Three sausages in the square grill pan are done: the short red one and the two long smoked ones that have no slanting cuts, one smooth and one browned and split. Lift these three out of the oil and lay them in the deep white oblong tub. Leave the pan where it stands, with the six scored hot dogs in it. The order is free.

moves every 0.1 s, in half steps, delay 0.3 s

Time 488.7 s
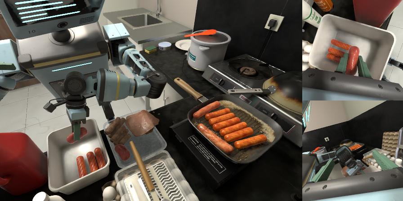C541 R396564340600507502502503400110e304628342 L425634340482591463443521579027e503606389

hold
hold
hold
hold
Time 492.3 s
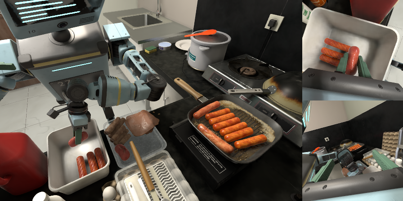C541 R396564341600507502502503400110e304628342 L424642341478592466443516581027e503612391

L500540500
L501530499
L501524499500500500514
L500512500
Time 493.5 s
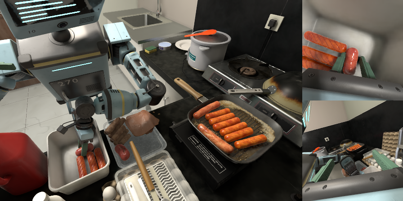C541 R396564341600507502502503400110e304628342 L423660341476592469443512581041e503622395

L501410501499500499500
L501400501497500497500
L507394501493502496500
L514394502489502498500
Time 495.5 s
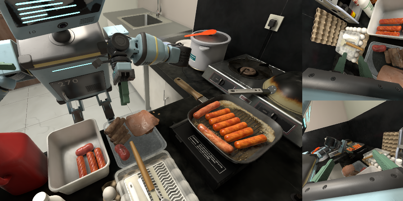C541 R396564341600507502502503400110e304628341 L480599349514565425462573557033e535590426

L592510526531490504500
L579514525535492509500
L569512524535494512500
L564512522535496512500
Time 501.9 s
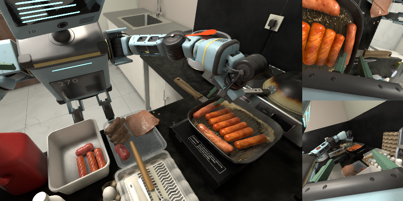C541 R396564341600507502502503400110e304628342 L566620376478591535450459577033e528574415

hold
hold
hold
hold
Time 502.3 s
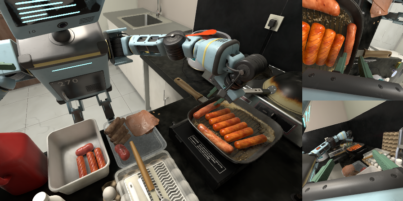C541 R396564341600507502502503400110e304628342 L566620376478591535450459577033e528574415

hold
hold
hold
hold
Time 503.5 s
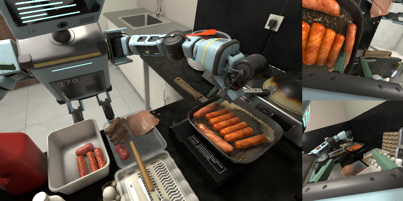C541 R396564341600507502502503400110e304628342 L566620376478591535450459577033e528574415

L500540506
L501538501499500499500
L500536500
L500530500
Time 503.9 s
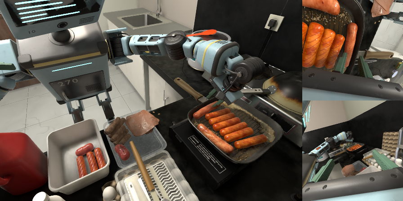C541 R396564341600507502502503400110e304628342 L566624377478591535450459577033e529575418

L500524500
L500520500
L500514500
hold
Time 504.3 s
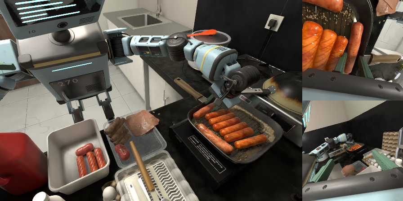C541 R396564341600507502502503400110e304628342 L566631377479591535450460577033e531577420

hold
L501506499501500501487
hold
hold
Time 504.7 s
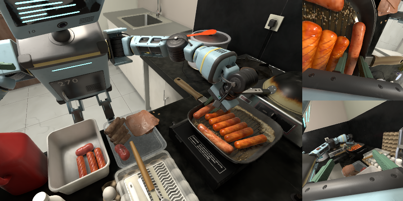C541 R395564341600507502502503400110e304628342 L566633377479592534450460577033e531578420

L500504500500500500497
hold
hold
hold
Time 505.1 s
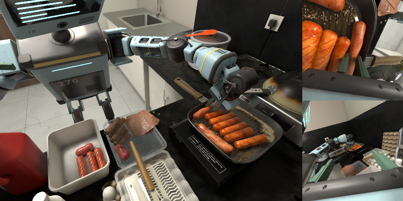C541 R395564341600507502502503400110e304628342 L566634377478591535450459577021e531579419

hold
L500480500
L500454500
L497424497499500499500
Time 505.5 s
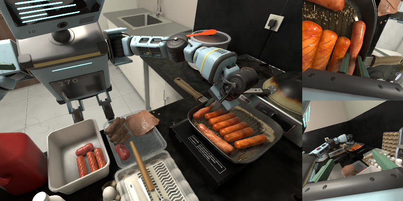C541 R395564341600507502502503400110e304628342 L566634377478591535450459577020e531579420

L491408498497502497500
L474428496494502495500
L459460492490500491500e515460559
L451476491488500489500e515466562
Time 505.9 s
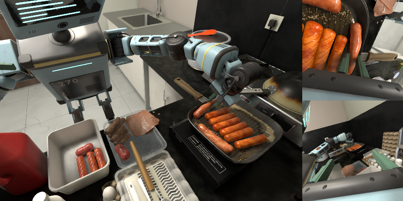C541 R396564340600507502502503400110e304628342 L566625377479592534450460577020e530575420

L446482489484502485500e513472563
L437488484476502481500e515480570
L434494484472502480500e514488571
L437498484469502480500e513498560
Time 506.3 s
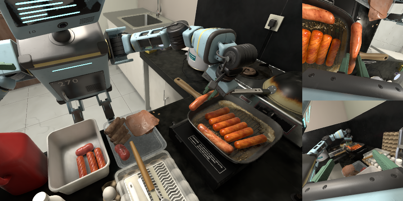C541 R396564341600507502502503400110e304628341 L558613375485595528449469580020e532566429

L439500481469502480500e514514550
L442498481468500482500e514522542
L441500482469500483500e512524532
L438500482469502483500e508520524
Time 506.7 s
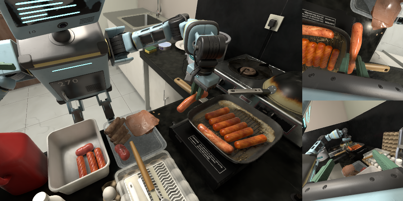C541 R396564341600507502502503400110e304628341 L544612371500600508447493585020e535563444

L432500480468502482500e508522518
L424500477467502483500
L414502476470504489500
L401502476474506493500
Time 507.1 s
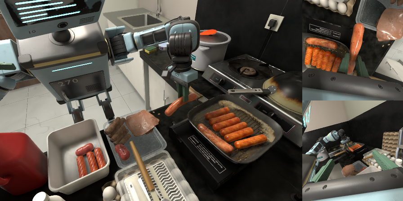C541 R396564341600507502502503400110e304628341 L531611367514598484449521583020e538568451

L394504478482508500500
L390508479489508506500e487480451
L390508482495508512500e481474443
L390508482498508514500e478478437
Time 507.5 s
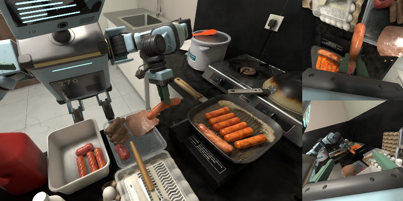C541 R396564341600507502502503400110e304628341 L512611362522590462454544577020e538569450

L390510482504508517500e472478429
L387514485514506520500
L390512488521506521500
L396514490527504521500
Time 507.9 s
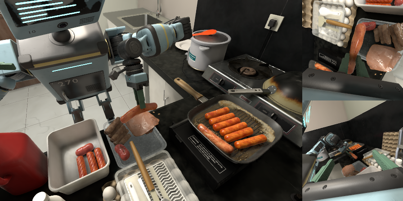C541 R396564341600507502502503400110e304628341 L487613358513589456456545578020e534564438

L400512491529504521500
L399512493532502521500e447502421
L396514493532502518500e439500421
L395516492531502514500
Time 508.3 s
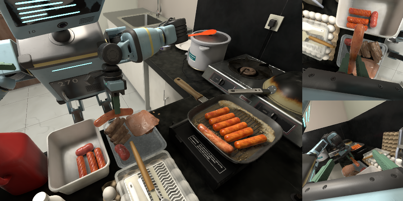C541 R396564341600507502502503400110e304628342 L463616355497595470453526585020e526561419

L395516489528502511500
L395518489522502509500
L410522489514502505500
L433526491509500502500
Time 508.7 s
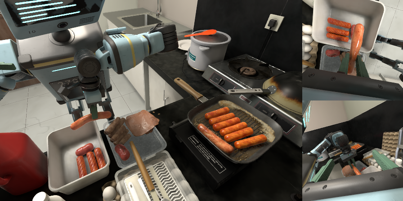C541 R396564341600507502502503400110e304628342 L441619354485599493453498588020e512562402

L460520494
L486510498
hold
hold
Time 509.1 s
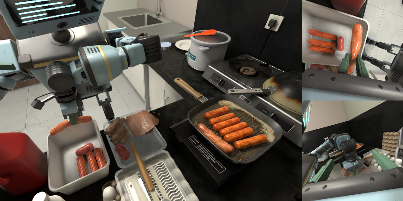C541 R395564340600507502502503400110e304628342 L421624351481598507454485587020e497566389

hold
hold
hold
hold
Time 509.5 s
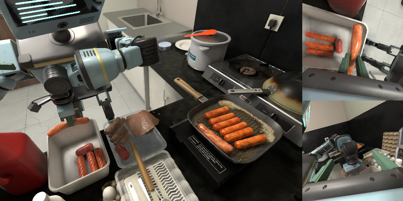C541 R396564341600507502502503400110e304628342 L419625351480598507454485587020e496567388

hold
hold
hold
hold
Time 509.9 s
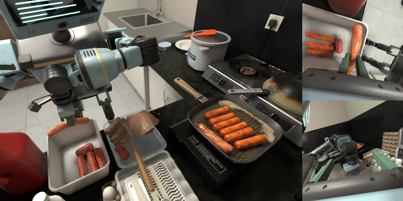C541 R396564341600507502502503400110e304628342 L419625351480598506454485587020e496567388

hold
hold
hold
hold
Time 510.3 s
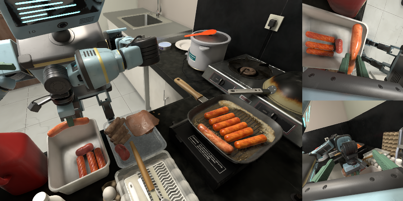C541 R396564341600507502502503400110e304628342 L419625351480598506454485587020e496567388

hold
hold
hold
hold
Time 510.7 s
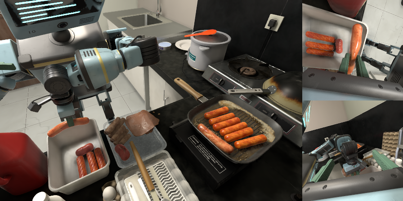C541 R396564341600507502502503400110e304628342 L419625351480598506454485587020e496567388

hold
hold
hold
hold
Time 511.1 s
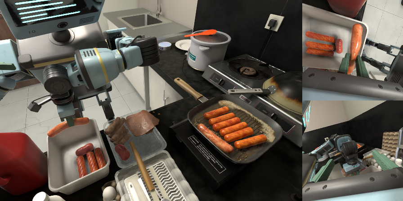C541 R396564341600507502502503400110e304628342 L419625351480598506454485587020e496567388

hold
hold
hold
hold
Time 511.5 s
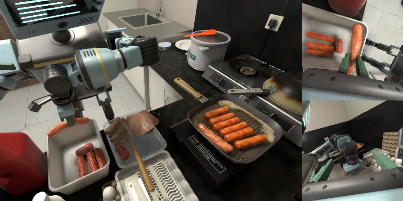C541 R396564341600507502502503400110e304628342 L419625351480598506454485587020e496567388

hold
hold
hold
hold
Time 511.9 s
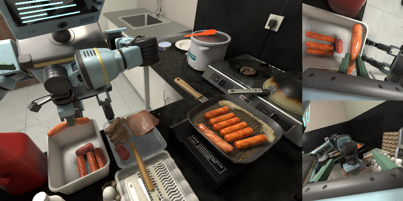C541 R396564341600507502502503400110e304628342 L419625351480598506454485587020e496567388

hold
L500528500e500508497
L501558499e501524493
L501578499e501534490
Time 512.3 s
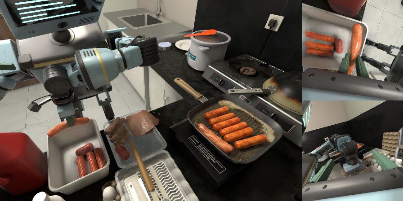C541 R396564341600507502502503400110e304628342 L419625351480598506454485587020e496567388

L501584499
L501582499
L501576499
L501564499
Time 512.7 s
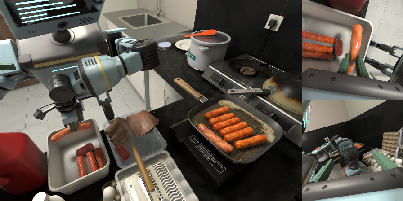C541 R396564341600507502502503400110e304628341 L419636351480598507454485587020e496571386

L500552500
L500540500
L501530499499500499515
L500516500
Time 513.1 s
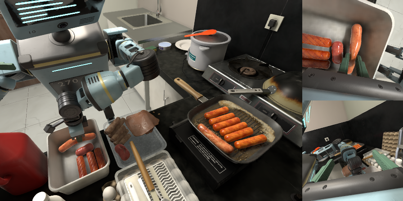C541 R396564341600507502502503400110e304628341 L419652351480598507454485587020e496580384

L500504500500500500500
hold
hold
hold
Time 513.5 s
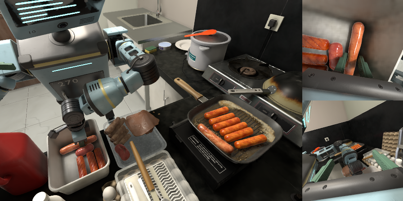C541 R396564341600507502502503400110e304628341 L419659351481598506454485588035e495584384

L500468500
L500434500
L500410500500496503500e511448512
L506400500500492506500
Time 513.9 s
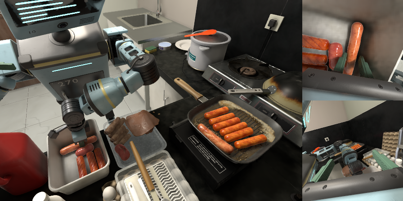C541 R396564341600507502502503400110e304628341 L419659351481598506454485587035e495584384

L521400495496486513500
L536410489494478519500
L547430486491474522500
L550448486490474523503
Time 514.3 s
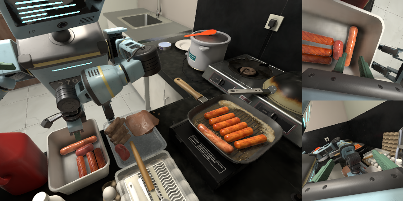C541 R395564341600507502502503400110e304628342 L420641351478598505451485586035e498574386

L552462487490474523500
L550470489490472523500
L552474490490472523500e556508561
L552478490488474522500
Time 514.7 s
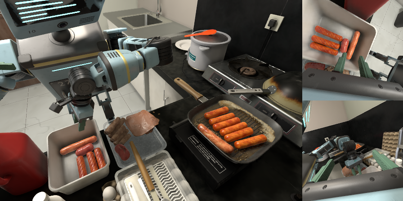C541 R396564341600507502502503400110e304628342 L430625348464593494439481577036e511571397

L553480491487472521500
L555480493487472521500
L558480495487472521500
L558482495488472519500
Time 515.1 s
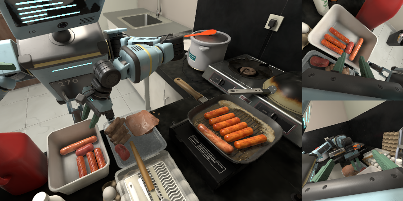C541 R396564341600507502502503400110e304628341 L441619345451584478428475565038e524573410

L562484497488470519500
L568484496488470519500
L574484499490468518500
L579482501492468515500e520508574
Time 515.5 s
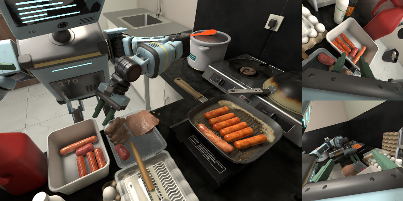C541 R396564341600507502502503400110e304628341 L454615344446574459419469551038e533577425

L588482504497466516500e515508573
L595482505499466516500e511510569
L602484506501466514500e508510566
L607484507502466513500e505508563
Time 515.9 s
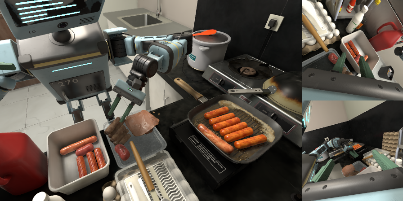C541 R396564341600507502502503400110e304628342 L470611344449563441414461533038e539581441

L610486509505468512500e502508552
L608488511509470511500e500504543
L611490511517474508500e498496523
L611492511523478507500
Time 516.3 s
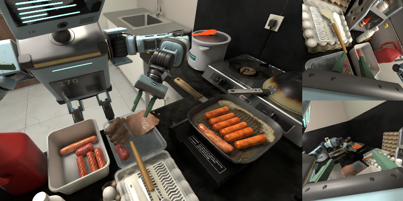C541 R396564341600507502502503400110e304628341 L492607345460558429413452510038e541583456

L608494508529482507500
L604498504533484505500
L599500497534484504500
L594504490534486504500
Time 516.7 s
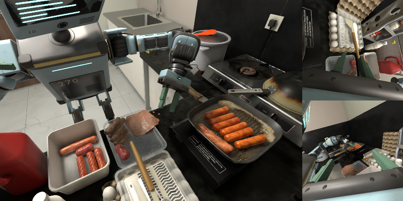C541 R396564341600507502502503400110e304628342 L517605348470564430417446487038e541583462

L588512480533486502500
L583520470533488500500e482472406
L570528464530490497500
L554532460524492494500
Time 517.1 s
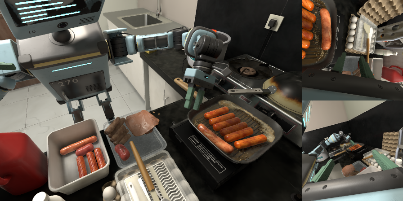C541 R396564341600507502502503400110e304628342 L539605347474579444422449464038e540580452

L546540461521494495500
L539546468515496495500
L530552478511496494500
L519536490
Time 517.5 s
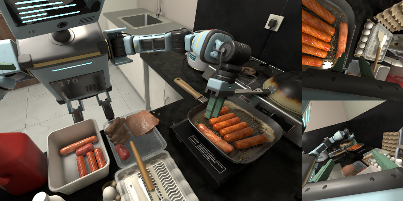C541 R396564340600507502502503400110e304628342 L554611341478589461425459448038e536576432

hold
L501500499
hold
L499500499501500499500
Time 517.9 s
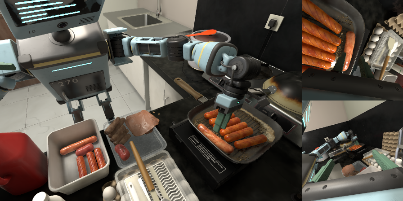C541 R396564340600507502502503400110e304628342 L561621336482593469425466443038e530578418

hold
hold
hold
hold
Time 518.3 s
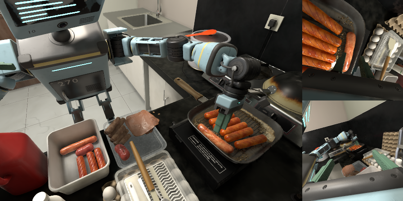C541 R396564341600507502502503400110e304628342 L561621336482593469425467443038e530578418

hold
hold
hold
hold
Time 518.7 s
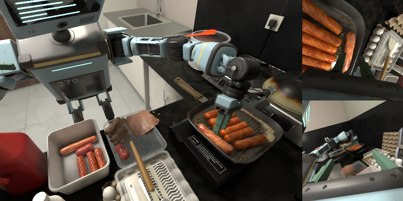C541 R396564341600507502502503400110e304628342 L561621336483593469425467443038e530578418

hold
hold
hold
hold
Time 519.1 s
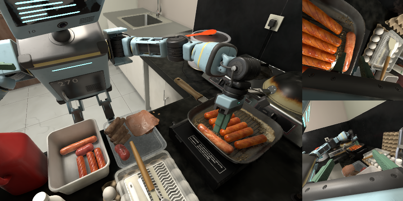C541 R396564341600507502502503400110e304628342 L561621336483593469425467443038e530578418

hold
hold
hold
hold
